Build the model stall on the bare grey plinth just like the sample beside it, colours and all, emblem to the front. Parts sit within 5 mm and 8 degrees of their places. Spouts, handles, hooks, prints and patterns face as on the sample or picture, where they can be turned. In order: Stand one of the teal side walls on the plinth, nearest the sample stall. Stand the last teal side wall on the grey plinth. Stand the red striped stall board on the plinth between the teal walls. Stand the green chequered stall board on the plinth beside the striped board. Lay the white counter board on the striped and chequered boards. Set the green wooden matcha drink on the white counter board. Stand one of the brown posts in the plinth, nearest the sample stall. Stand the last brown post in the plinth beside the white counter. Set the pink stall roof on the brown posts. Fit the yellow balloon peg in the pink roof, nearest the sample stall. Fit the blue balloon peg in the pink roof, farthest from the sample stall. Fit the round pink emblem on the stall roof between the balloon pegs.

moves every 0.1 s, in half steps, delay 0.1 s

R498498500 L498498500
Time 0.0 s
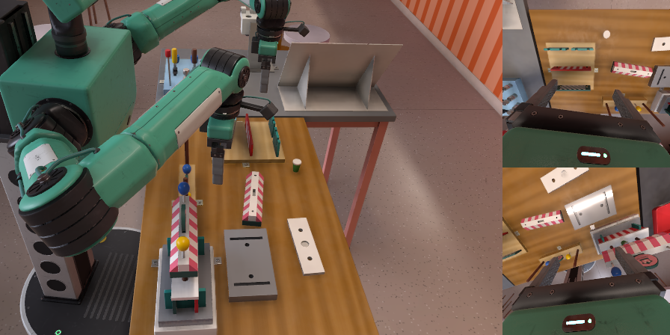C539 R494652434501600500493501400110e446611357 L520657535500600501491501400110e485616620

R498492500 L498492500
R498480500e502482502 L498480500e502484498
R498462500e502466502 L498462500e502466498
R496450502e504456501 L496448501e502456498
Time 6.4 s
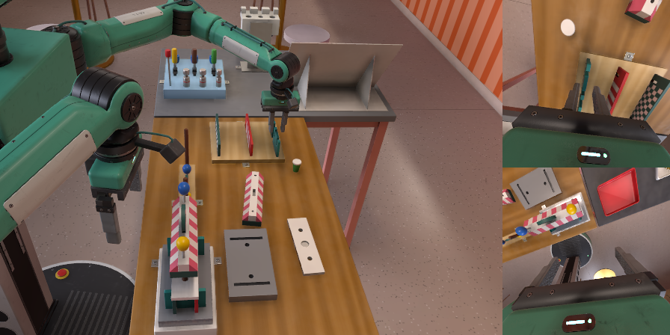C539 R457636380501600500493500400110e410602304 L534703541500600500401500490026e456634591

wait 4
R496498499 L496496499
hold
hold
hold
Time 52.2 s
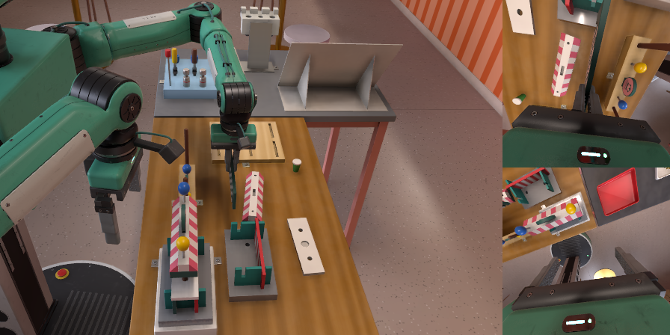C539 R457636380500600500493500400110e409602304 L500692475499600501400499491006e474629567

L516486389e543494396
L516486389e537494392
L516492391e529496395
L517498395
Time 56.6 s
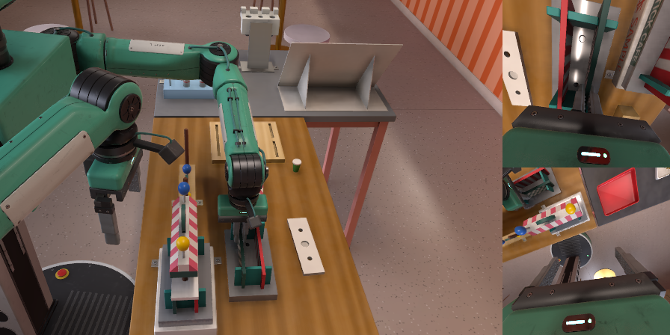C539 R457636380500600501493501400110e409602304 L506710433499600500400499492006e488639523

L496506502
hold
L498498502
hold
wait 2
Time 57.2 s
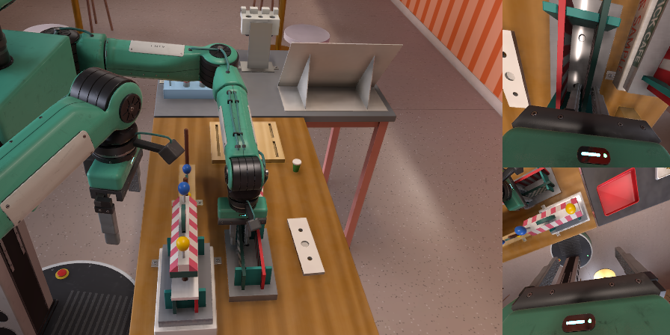C539 R457636380500600501493501400110e409602304 L506712433499600500400499492021e488640523

L498492502
L498484502
L498470502
L500456502500500500504
L513444506
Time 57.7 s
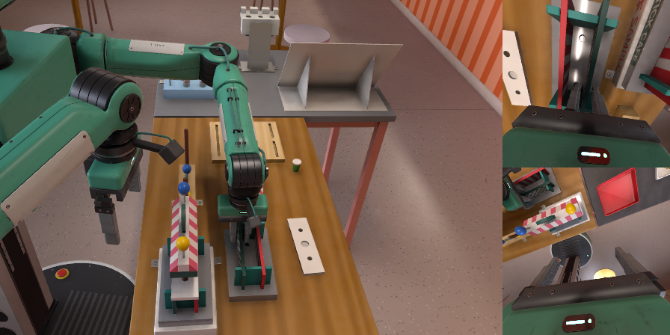C539 R457636380500600501493501400110e409602304 L506709433499600500400499492021e488639524

Re502498502 L532442514500498500517e501468504
L560456525500496500500
L585476533500494500513
L598494540
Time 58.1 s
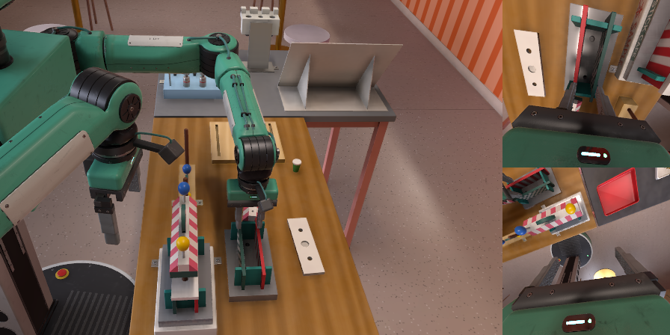C539 R457636380501600501493501400110e409602304 L513698435499600500400499491038e487633525

L602504539500496500513
L600518538500494498500e501516480
L593534536500494498506e502518469
L577554530
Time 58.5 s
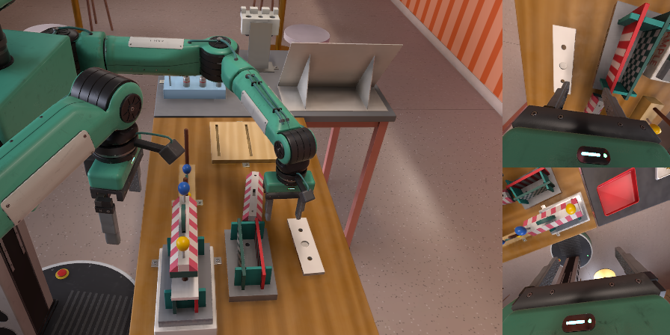C539 R457636380500600501493501400110e409602304 L535699443499600500401499487064e488635523

L557570523500498498500
L532570514
L513558506
L500536502
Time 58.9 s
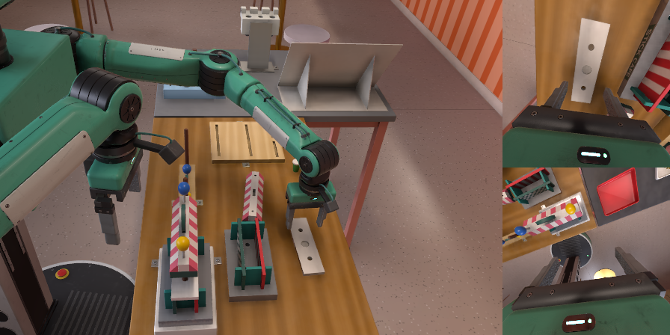C539 R457637380500600501493501400110e409602304 L548712447499600500401499485070e488643518

L498516500
L496504502
hold
hold
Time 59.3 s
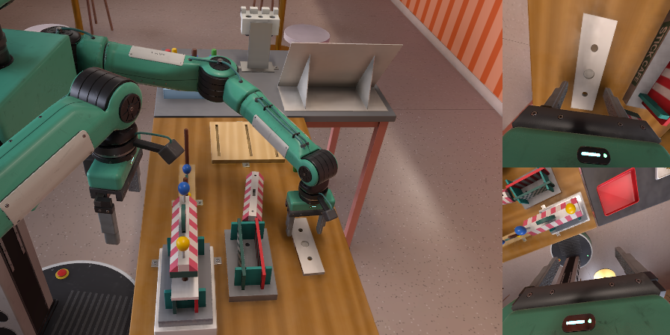C539 R457636380501600501493501400110e409602304 L548717447499600500401499485070e487646517

hold
hold
L498502500
L498508500
L498516500
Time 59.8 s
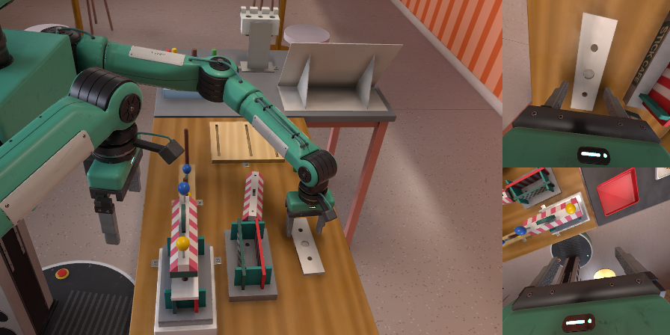C539 R457636380501600501493501400110e409602304 L548718447499600500401499485070e487646517

L498520502
L496518502
L498510502
L498504502
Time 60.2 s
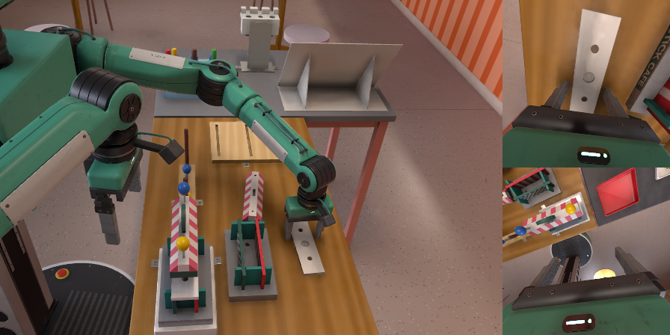C539 R457636380500600501493501400110e409602304 L548722447499600500401499485070e487648516

hold
hold
L498496502500502500460
L498496502500502500460
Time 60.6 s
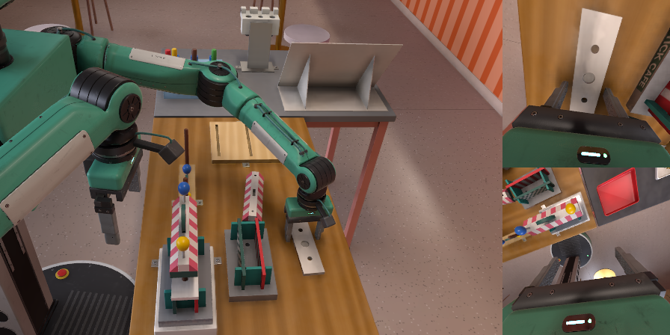C539 R457636380500600501493501400110e409602304 L548723447499600500401499485068e487649516

L498498502500500500460
L498498502500498500490
L498498502500500500490
L498498502500500500490
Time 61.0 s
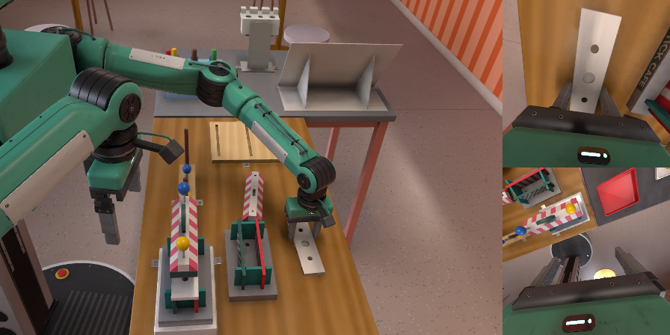C539 R457636380500600501493501400110e409602304 L548723447499600500401499485052e487649516

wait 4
L496492502
L496484502
L496466501e504480498
L492448497e502470504
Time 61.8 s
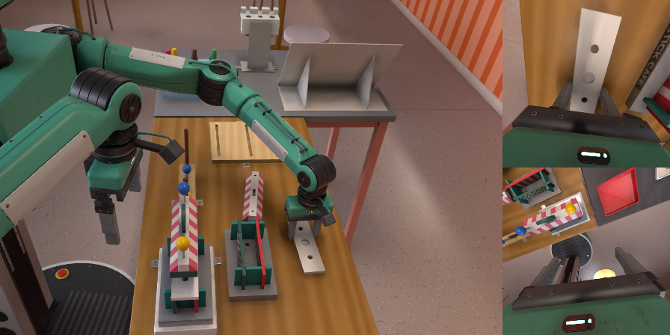C539 R457636380500600501493501400110e409602304 L548721447499600500401499485052e487648516

L481426492e503462510
L466416486500502500500e502456514
L447418477500504500500e502458514
L429428469e500462512
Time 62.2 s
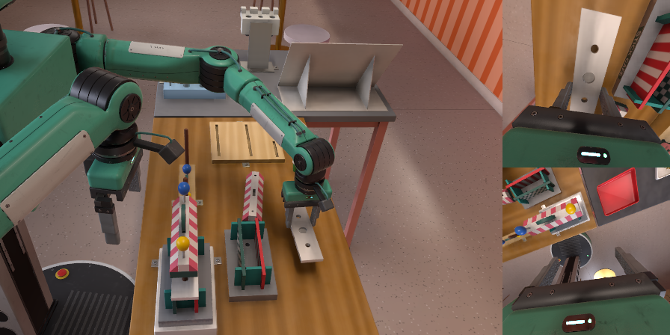C539 R457636380500600501493501400110e409602304 L543706445500600500401500486052e488640519

L417446462500504502500e497468510
L408458459500504502500
L406474460500504502500
L410486461498504500500
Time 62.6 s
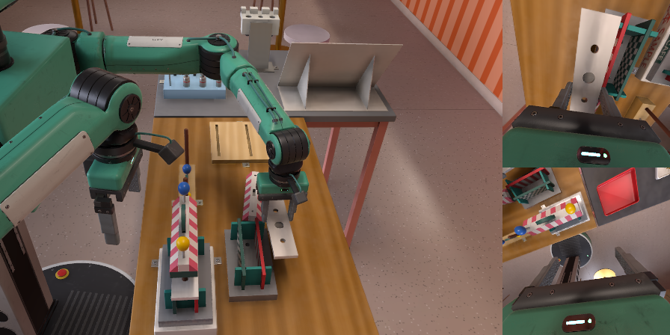C539 R457636380500600501493501400110e409602304 L526695437499600501401500489052e488632522

L429508469498504500500
L451524480
L475528491500502502500
L490524497
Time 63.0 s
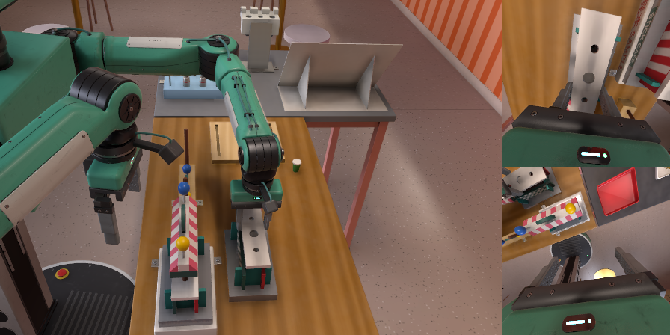C539 R457636380501600501493501400110e409602304 L513698431499600500400499491052e488633521

L498514500e501506492
L498506502e500500498
hold
hold
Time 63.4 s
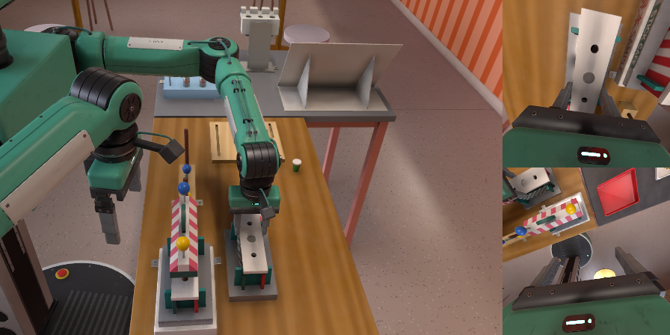C539 R457636380501600501493501400110e409602304 L512701431499600501400499492052e488634520

hold
L498498502
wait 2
L498504500
L498510500
L498510500
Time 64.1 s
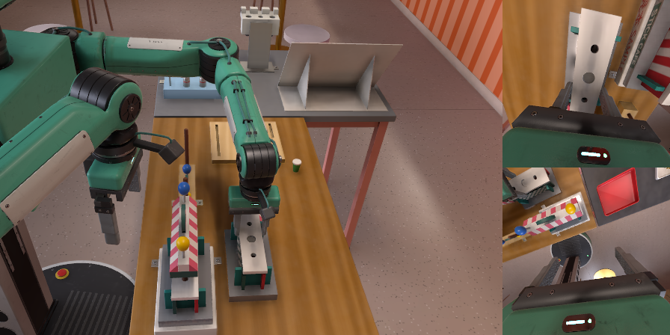C539 R457636380501600501493501400110e409602304 L512701431499600501400499492052e488634520

L498506500
L498504502
L498504502500500498515
hold
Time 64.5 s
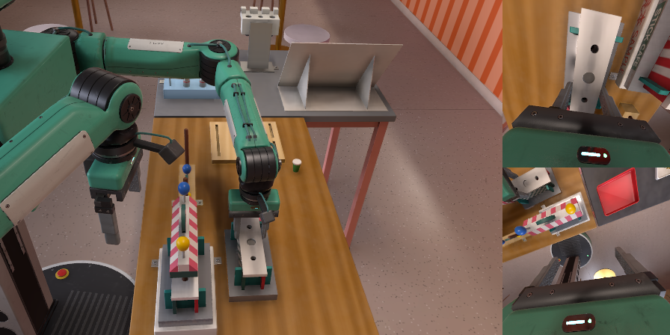C539 R457636380500600501493501400110e409602304 L512703430499600500400499492052e488636520

L498500502500500500500
hold
hold
hold
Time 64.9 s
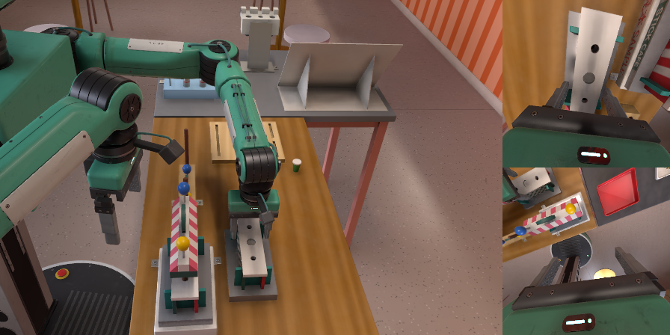C539 R457636380500600501493501400110e409602304 L512704431499600500400499491067e488636520

L498494502
L499486504
L504470512
L510460527500500500497
L521466556
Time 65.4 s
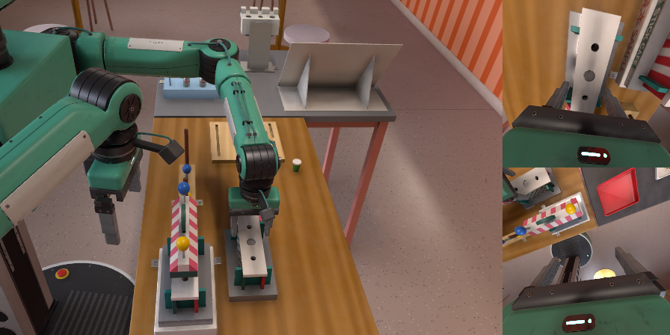C539 R457636380500600501493501400110e409602304 L513701431499600500400499491067e488635521

L531478583500500500497e494488563
L537490598e491494572
L541498602e487500574
L541504602500498500500e485502571
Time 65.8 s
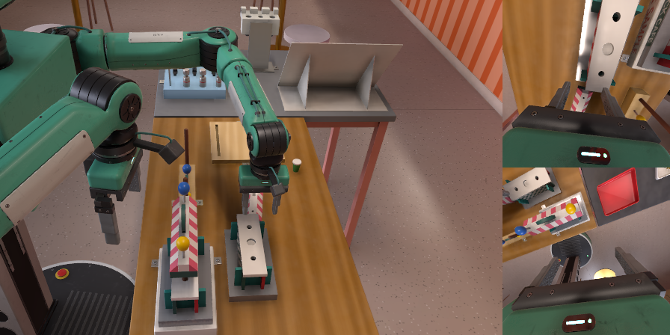C539 R457636380501600501493501400110e409602304 L519696446499600500400499491061e486632534

L541504602500498500495e484504565
L542504604e482504563
L542504604500500500497
L540506606
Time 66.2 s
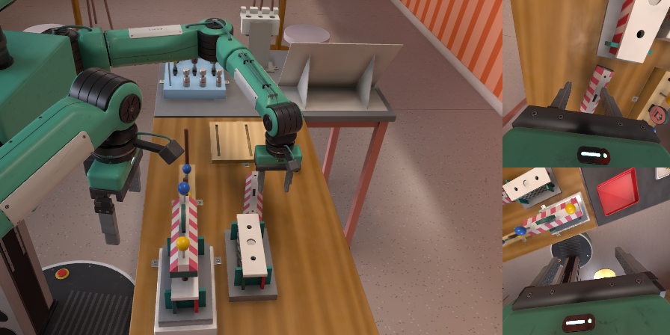C539 R457636380501600501493501400110e409602304 L528697467499600500400499491056e483632549

L540506604500500500497
L541506602e480504545
L541506602e481500539
L541506602502498498500
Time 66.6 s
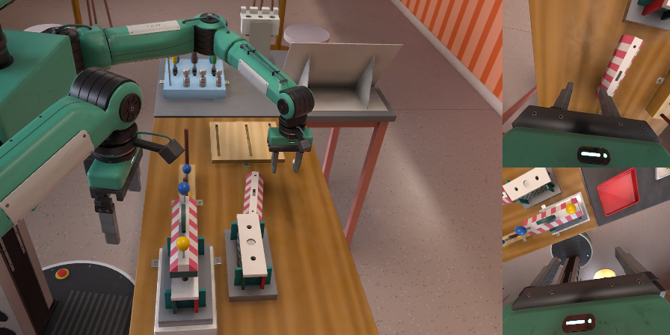C539 R457636380500600501493501400110e409602304 L538699489499600500400499491050e478633561

L539512600502498498495
L536520594
L531532583500500500500
L522540558e495518507
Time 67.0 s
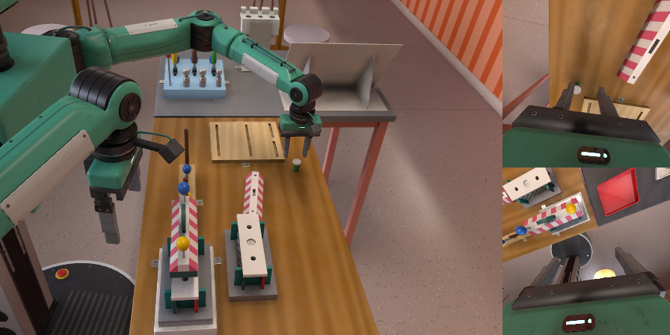C539 R457636380501600500493501400110e409603304 L546702510500600500401500490045e474635568

L512542529
L503530510
L498518502
hold
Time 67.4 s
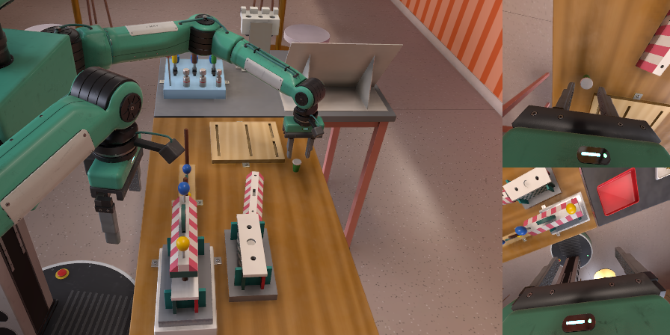C539 R457637380501600500493501400110e409602304 L550710518499600500401499490045e473639569

L498500500
hold
hold
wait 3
L498496498
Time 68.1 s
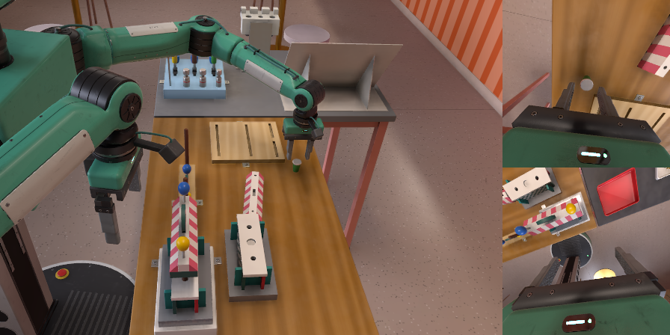C539 R457636380500600500493501400110e409602304 L550711518499600500401499490045e473640569

hold
hold
hold
L498502500
L498506500
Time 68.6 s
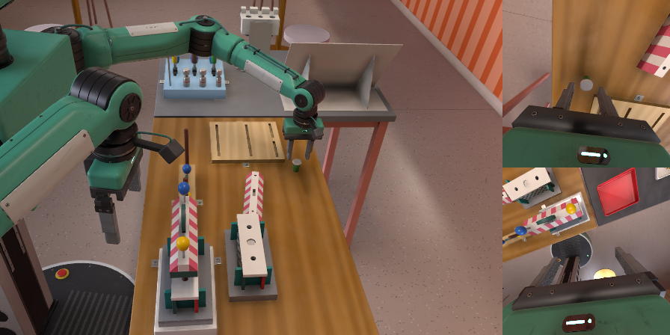C539 R457636380500600500493501400110e409602304 L550711517499600500401499490045e473639569

L498514500
L498520500
L498524498
L498524498
